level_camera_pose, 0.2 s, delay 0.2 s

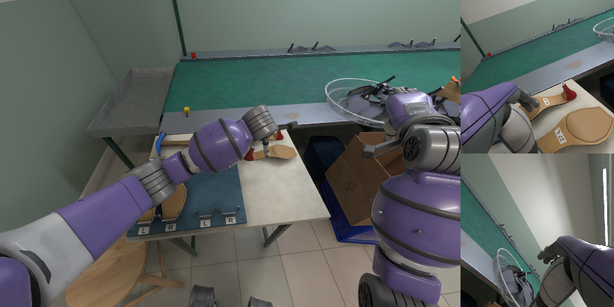R 418 257 330, 53 71 46, 7 -58 81, 96, tips 15 -12 123, 21 106 124, 4 106 125, -13 107 122. L 124 418 405, 26 97 5, 10 2 -99, 92, tips 15 7 124, 24 -100 126, 7 -100 125, -10 -40 66. Base. Head 10 50. Camera 510, 0 77 64, 100 0 0
R605564332553571546507442581096t500500500i500500500m500500500r500500500 L531605351526597505510502401092t500500500i500500500m500500500r500500500 B500500500 E500500

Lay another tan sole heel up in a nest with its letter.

L533610352526596506514503401092m500500501
